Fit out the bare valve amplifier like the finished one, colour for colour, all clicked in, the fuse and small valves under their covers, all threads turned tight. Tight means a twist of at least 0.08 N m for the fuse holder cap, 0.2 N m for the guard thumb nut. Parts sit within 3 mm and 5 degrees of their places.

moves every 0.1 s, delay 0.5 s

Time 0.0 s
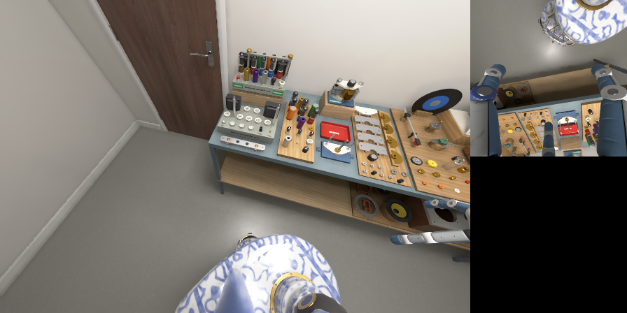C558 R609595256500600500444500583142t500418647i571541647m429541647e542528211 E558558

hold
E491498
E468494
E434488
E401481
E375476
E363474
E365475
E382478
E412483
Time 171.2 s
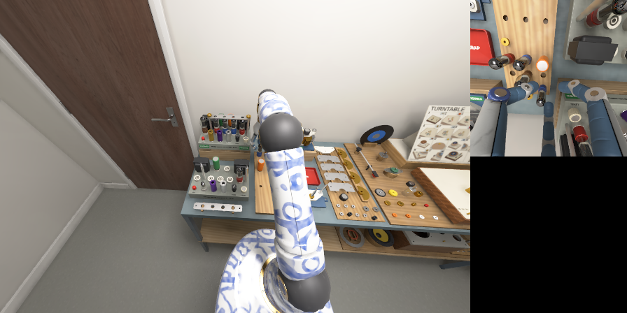C548 R533643396500600499410500544037t500473646i523513646m477513646e527561318 E503548

R510524514
R504521506
R500513501
R500505500501500500500
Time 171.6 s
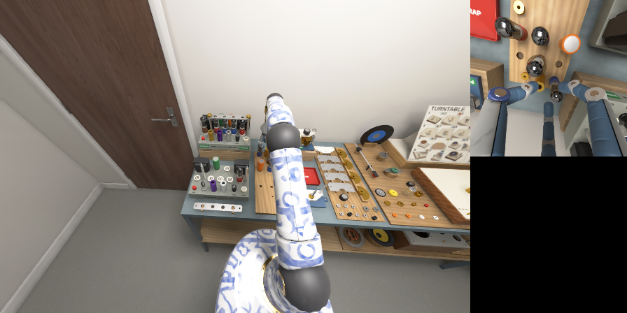C548 R543652409500600499405500532037t500473646i523513646m477513646e533574328 E503548

hold
R500500500
hold
hold
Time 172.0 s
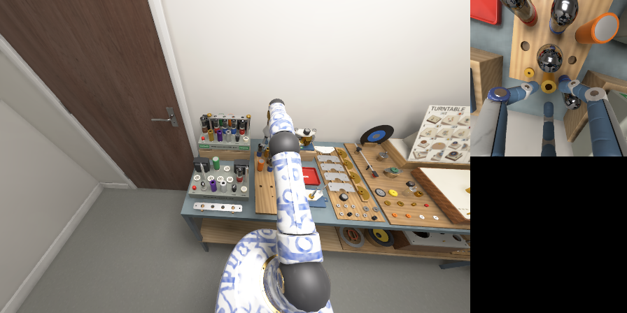C548 R547662414500600499404500528037t500473646i523513646m477513646e538586335 E503548

R500507500
R500514500
R499517500
R500515500
R500509499
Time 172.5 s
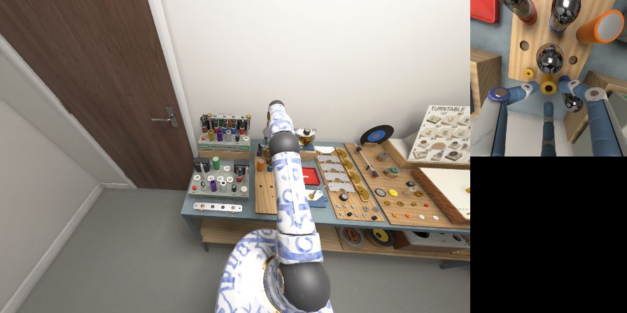C548 R547663414500600500404500528037t500473646i523513646m477513646e538586335 E503548

hold
hold
hold
Rt500504500i497498500m504498500
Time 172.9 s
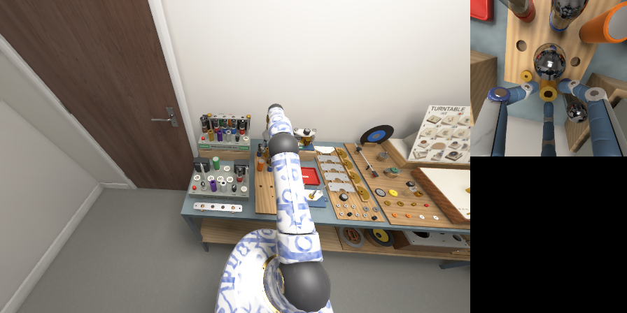C548 R546669414500600500404500528037t500473646i523513646m477513646e538589335 E503548

hold
Rt500504500
Rt500504500i497498500m504498500
Rt500504500i497498500m504498500
Rt500504500
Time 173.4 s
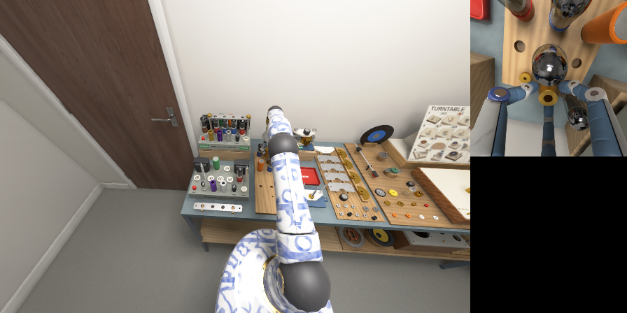C548 R546670414500600500404500528037t500473646i523513646m477513646e538588335 E503548

Rt500504498i495497498m506496497
Rt500515493i481489490m519488489
Rt500525486i470483479m530482478
Rt500528484i467481475m533480474
Rt500527484
Rt500522488i475484483m528485481
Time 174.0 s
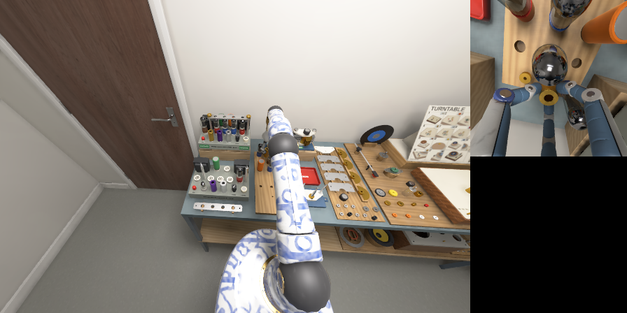C548 R546670414500600500404500528027t500479647i519511647m482511647e538588335 E503548

Rt500519490i479486486m525488484
hold
hold
R500486500
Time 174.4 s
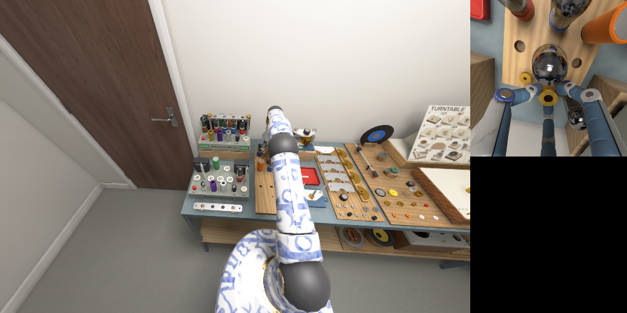C548 R546670414500600500404500528023t500481646i517510645m483509646e538588335 E503548

R500471500
R500457500
R499452499
R492451494500501500500t500520490i477484485m527487483
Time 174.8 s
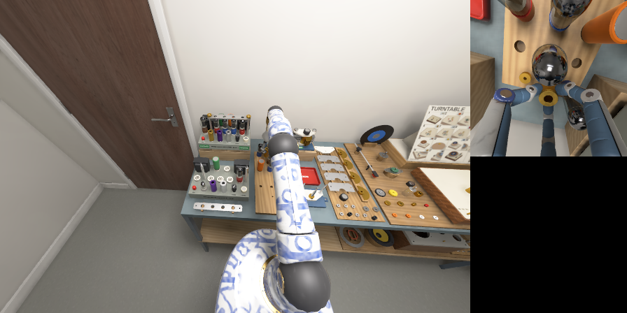C548 R546670414500600500404500528023t500481646i517511645m483509646e538588335 E503548

R483455487500503500500t500523487i474482481m530485479e486473486
R472466479500505500500t500522488i475483483m529486481e477466480
R464478473499508500500i474483482m529485480e474463475
R459487469499509500500t500525485i471481478m532483476
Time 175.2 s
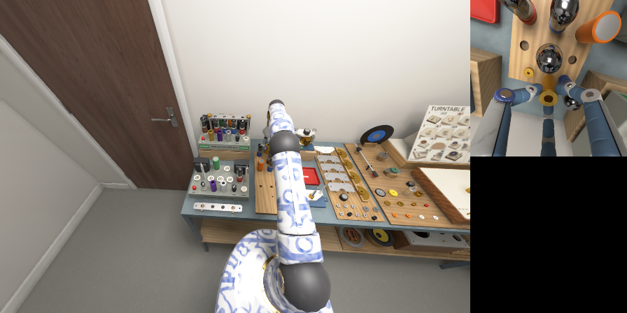C548 R546659414500600500404500528023t500481646i517511645m483509646e538585334 E503548

R458491468499509500500t500526484i469480476m533482474
R457492468500508500500
R458493469500508500500m533482475
R457495468499509500500
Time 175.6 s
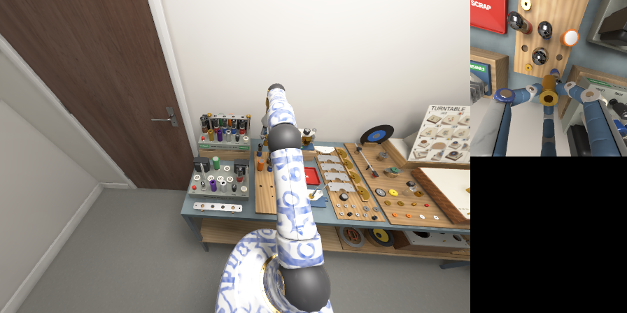C548 R540641409500600501405500532023t500481646i517510645m483510646e533573328 E503548

R457496468499509500500
R457497468499508500500
R457499468499508501500t500524487i472481480m531484478
R458501469500509501500t500525486i471481478m532483477
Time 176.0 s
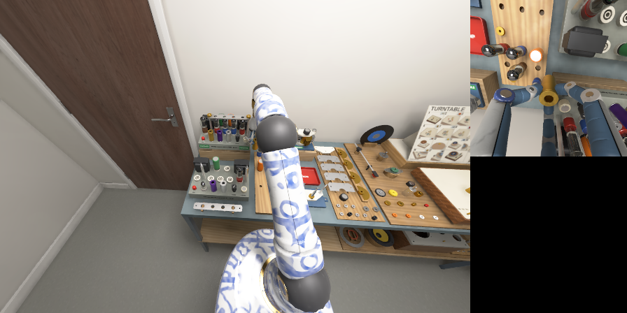C548 R522636395500600501410500544023t500481645i517510645m483510645e523559315 E503548

R457502468500509500500t500524486i472481479m531484478
R457503468499508500500t500519490i477484484m526486483
R457504469499508500500t500522488i474482481m529485480e484497481
R458506469500508501500t500519490i477484484m526486483
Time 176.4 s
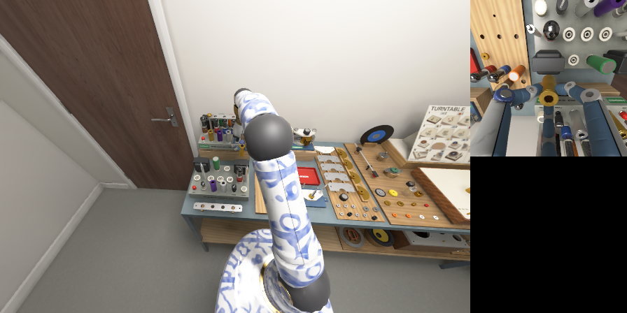C548 R505635381501600500416500555023t500481645i517510645m483510645e516551304 E503548

R458507468500508501500t500522488i473483481m529485480
R458506469500509500500t500525486i470481478m532483477
R461506471499508500500t500526485i469480476m533482475
R471509478499506501500
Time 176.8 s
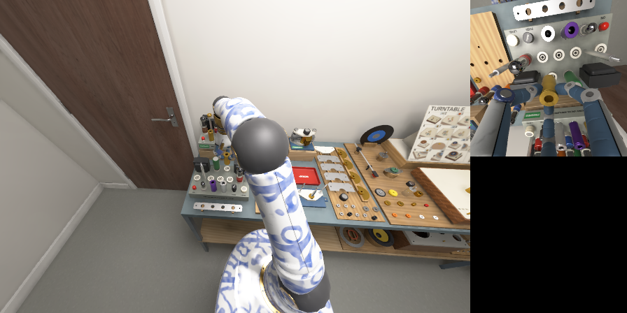C548 R484636366500600500425500566023t500481645i517510645m484510645e509547292 E503548

R483510487500503501500t500524486i472482479m531484478
R492508494t500518491i478485486m524488485
R497504497500501500500
hold
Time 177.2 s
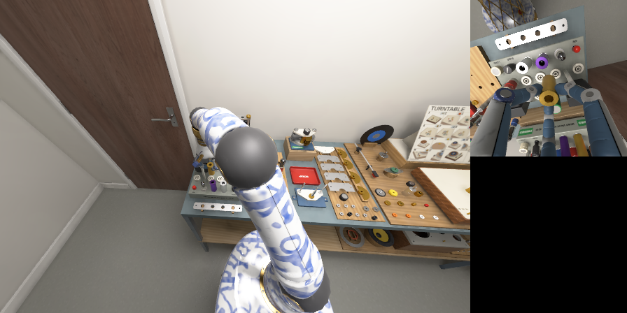C548 R467639352501600500434500575023t500481645i517510645m484510645e503546285 E503548

hold
hold
R500509499
R500519499
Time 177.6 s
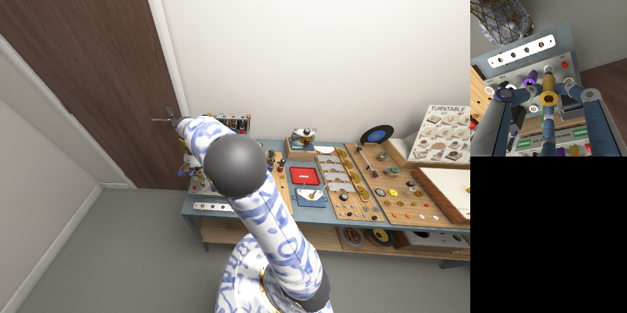C548 R461642347500600500437500578023t500481645i517510645m484510645e501547284 E503548

R500524499
R501525500
R501523500
R500519500
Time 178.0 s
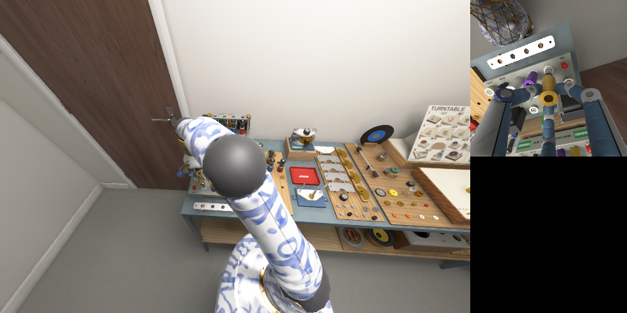C548 R460644347500600500438500578023t500480646i517510645m484510645e500547284 E503548

R500511499
R500504500
hold
R500500500
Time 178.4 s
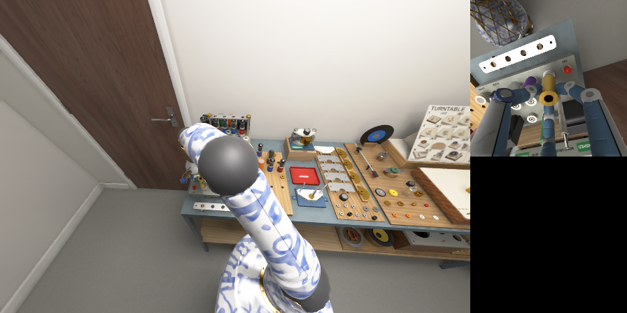C548 R460654346500600500438500578023t500480646i517510645m484510645e498550287 E503548

hold
hold
R501500500
R501501500
R501503500e497502499
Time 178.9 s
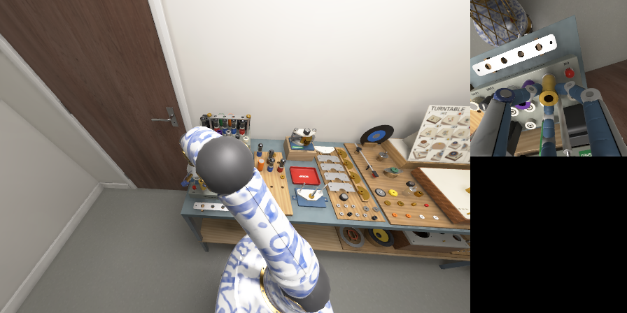C548 R460657346500600500438500578023t500480646i517510645m484510645e497551288 E503548

R501504500e496502499
R500504500
R500504500
Rt500521488i474484482m527485482
Rt500524486i471483479m529484479
Rt500527484i468481476m532482476
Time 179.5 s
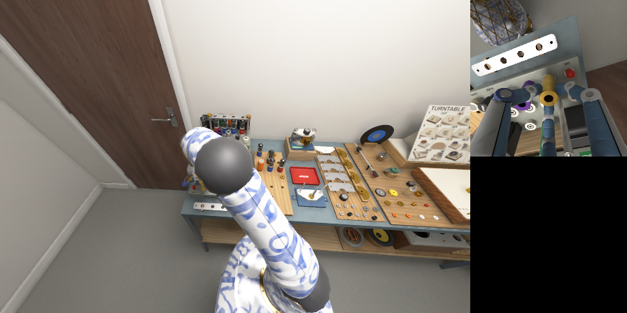C548 R461658346500600500438500578023t500480646i517510645m484510645e496552288 E503548

Ri469481476
hold
R500500501
R500497501
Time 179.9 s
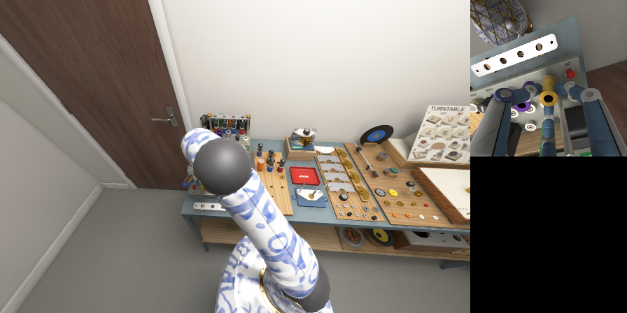C548 R461658346500600500438500578023t500480646i517509645m484510645e496552288 E503548

R500496500
Rt500521489i474484483m527486483
R500498500t500519491i478486486m523488486
hold
hold
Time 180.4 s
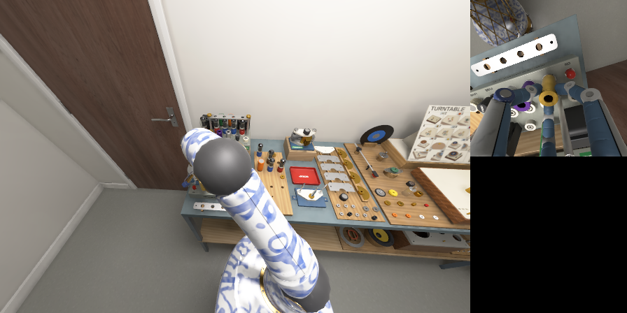C548 R461658346500600500438500578023t500481645i517510645m484510645e496552287 E503548

hold
hold
R500501500
R500502500
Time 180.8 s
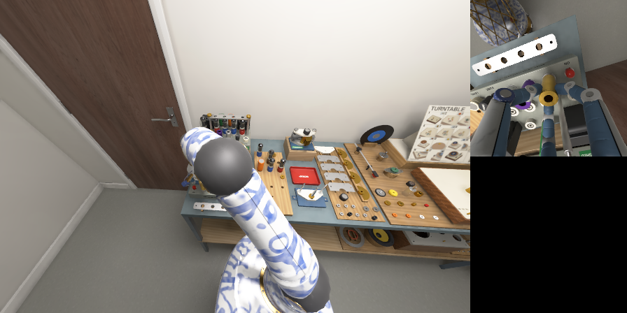C548 R461657346500600500438500578023t500480646i517510645m484510645e496552287 E503548

R500503500
R501504500
R501504500
hold
R500501500
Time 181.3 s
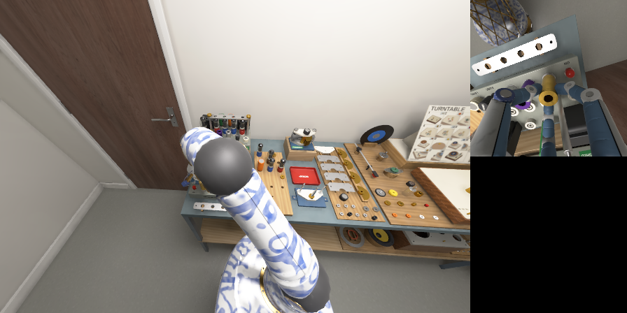C548 R461658347500600500438500578023t500480646i517510645m484510645e496552287 E503548

hold
hold
R500504500t500523487i474484482m527485482
R500509501t500528483i468481475m533482475
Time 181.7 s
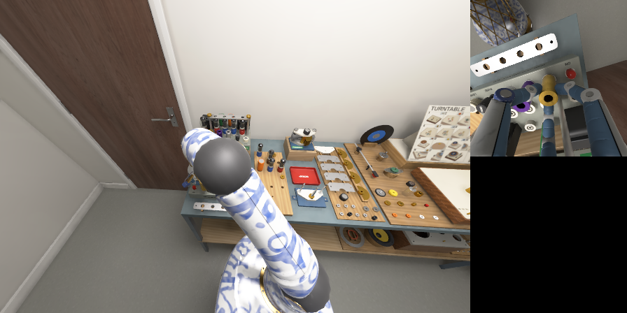C548 R461659347500600500438500578023t500480646i517510645m484510645e496552288 E503548

R500512501t500528482i467480474m534481474
R500515500t500531479i464478468m538479468
R500515500t500534477i460477463m540476462
Rt500536473i457476457m542474456
hold
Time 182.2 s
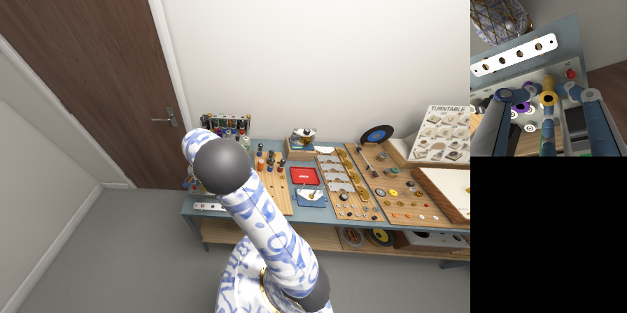C548 R461660347500600500438500578023t500481645i517510645m484510645e495553288 E503548

hold
R500503500t500535474
R500497500
R500497500
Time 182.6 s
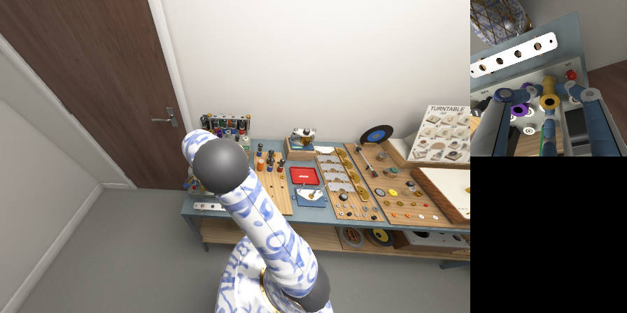C548 R460662347500600501438499578022t500482644i518509644m485511644e494553289 E503548

hold
Rt500532479i459479464m538475464
Rt500527484i464481472m533477472
Rt500526485i465482474m532478474
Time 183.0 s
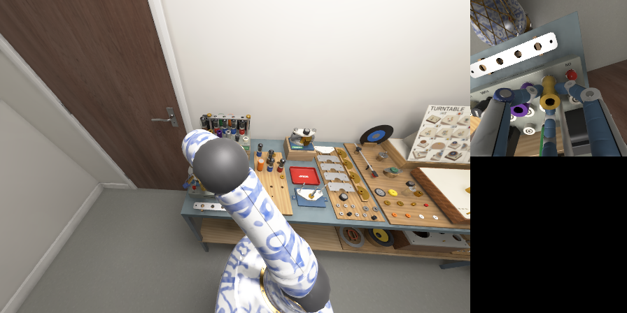C548 R461661347500600500438500578021t500483644i518509645m486512644e495553289 E503548

R500499500
R500498500
hold
hold
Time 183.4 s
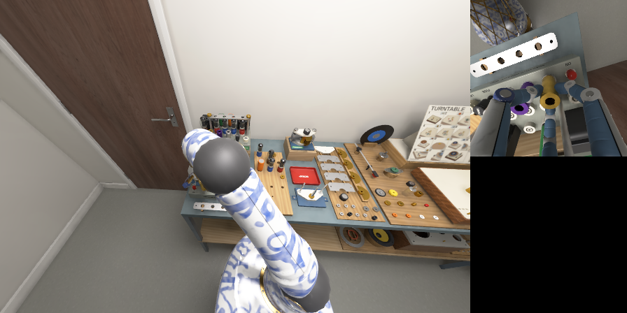C548 R461660347500600500438500578022t500482644i518509645m485512645e495553288 E503548

hold
hold
hold
hold
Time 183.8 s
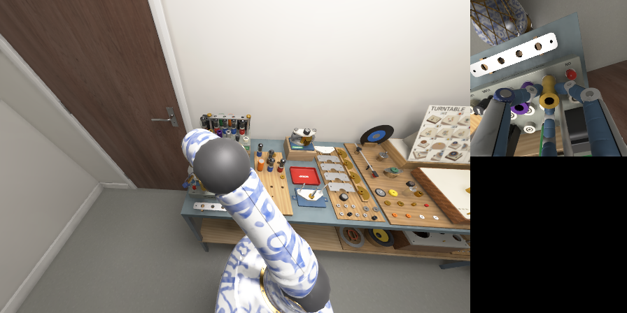C548 R461660347500600500438500578022t500482645i518509645m485511645e495553288 E503548

R500505500
R500511500t500527483i466481474m533480473
R500514500
R500517500t500531480i463479469m537478468
R500517500t500533477i459478462m539475462
Rt500536474i456478457m541472457
Ri454483458m537469458
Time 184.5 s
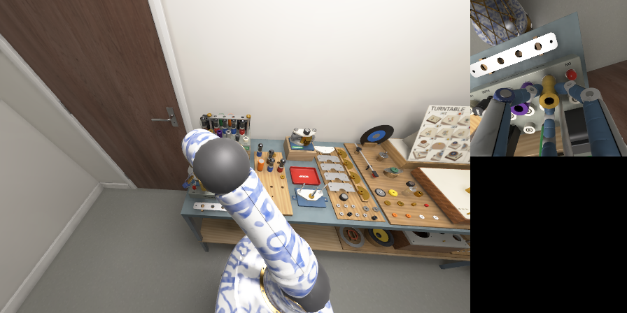C548 R460661347500600500438500578022t500482645i518509645m485511645e495553289 E503548

Ri453483458m536469459
R499506500m534468460
R499510500
R499513500500499500500t500535474i455490462m531463460
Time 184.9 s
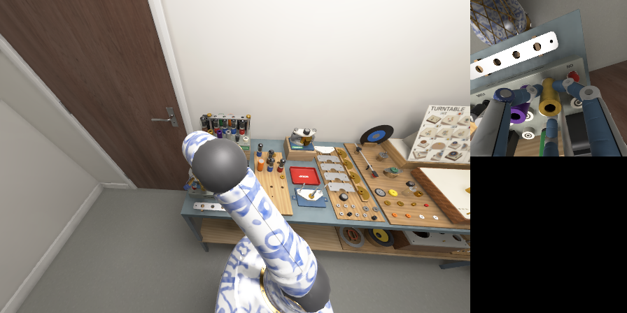C548 R461664347500600500438500578022t500482644i521503644m490515643e494554290 E503548

R499509503t500534475i467498473m519465470
Rt500535474m507474486
Ri466498473m504477492
Rt500536473i465498472m504476491
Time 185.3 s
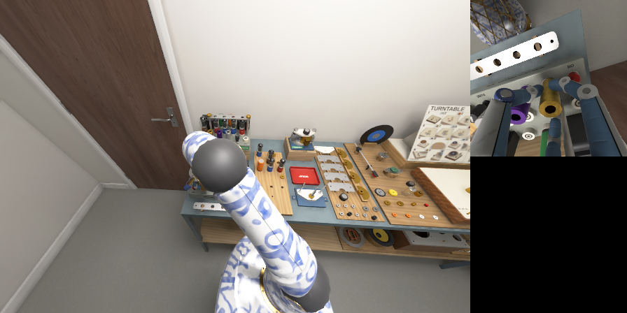C548 R461666347500600500438501578018t500485643i509488635m508520636e493555291 E503548

R499504505t500538472i464498470m506475487
R499501505t500540471i463497467m509473483
R499499505t500542470i461496466m510472482
R499499505t500543469i460495464m511472481
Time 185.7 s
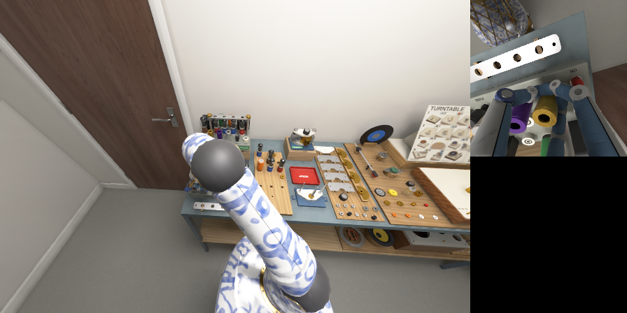C548 R461667346501600499437501578019t500484644i509487636m519510626e493556292 E503548

Rt500545467i459495463m510472480
Rt500546466i458494460m511472478
R498500506t500547465i458494458m512471477
Ri457494456m512471475
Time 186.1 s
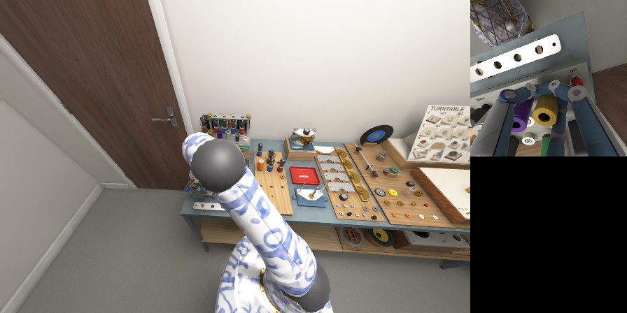C548 R461667346501600499437502578020t500485646i508486638m521510628e493555291 E503548

Rt500548464i457494455
Rt500549462i457494453m512471473
Ri457494452
R498500506m511471474
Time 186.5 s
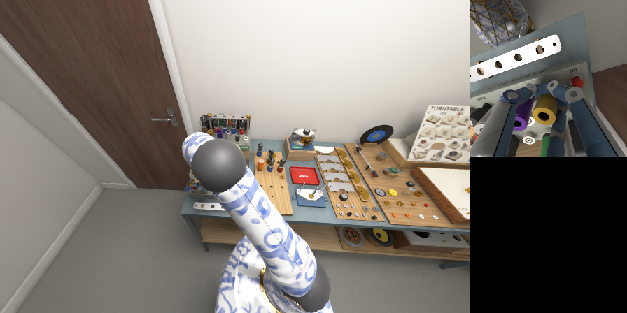C548 R461666346501600498437502578021t500485647i507485640m522509630e493555291 E503548

hold
Rt500548461
hold
hold
hold
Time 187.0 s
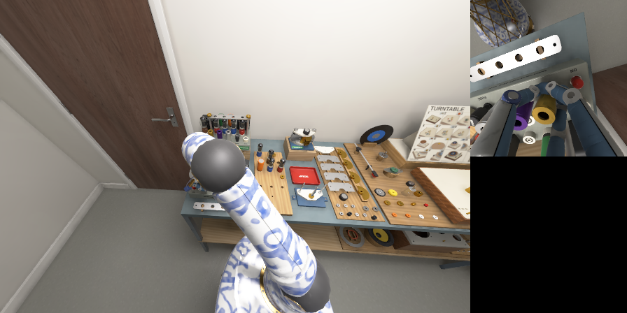C548 R461666346501600498437502578022t500485648i507484642m525508630e493555291 E503548

R498499506
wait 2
R497505506
R497512507
R498517507
R498520506
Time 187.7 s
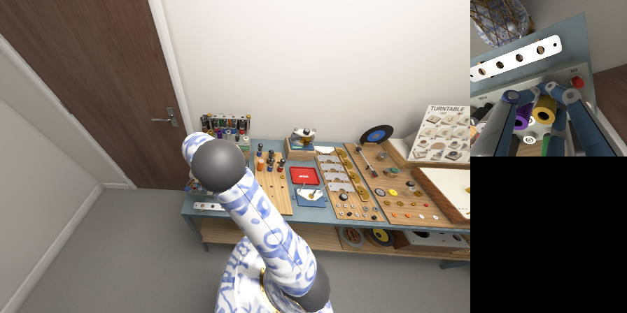C548 R461666346502600498437503578022t500486648i506484642m525508630e493555291 E503548

R499516506m506474478
hold
hold
Rt500547464
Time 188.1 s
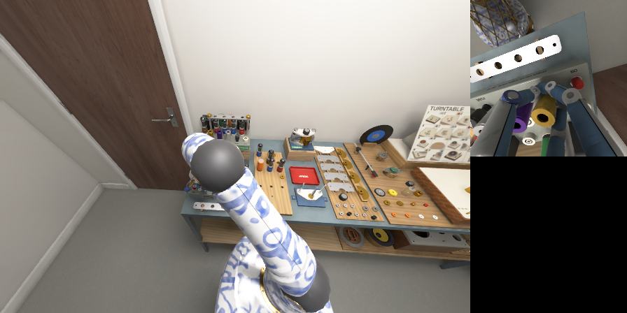C548 R461668346501600498437502578024t500486648i507483641m527507629e493556292 E503548

R501508507
R501512507m505476480
R501516507
R500517507
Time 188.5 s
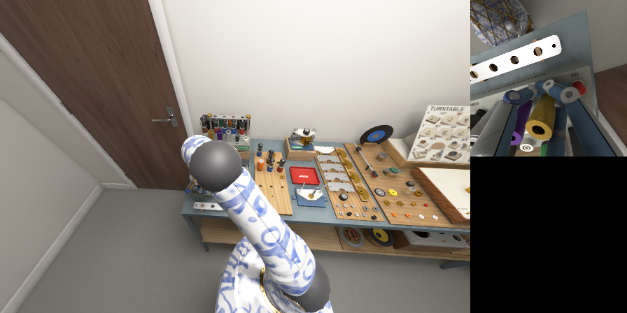C548 R460671346501600499437502578027t500487647i508480640m529505627e492557293 E503548

Rt500546464
hold
hold
R501511507
R501505507t500546465
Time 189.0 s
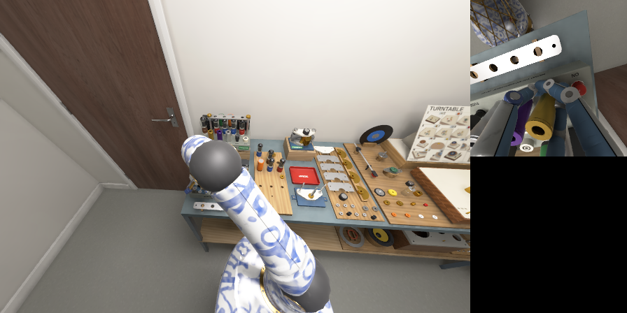C548 R460671346501600499437502578027t500487647i508480640m530505627e491558294 E503548

R501501507
R501497507e500498497
R500497507t500547463e500498498
Rt500546462m505475479
Rt500550460i452497451m508473477
hold
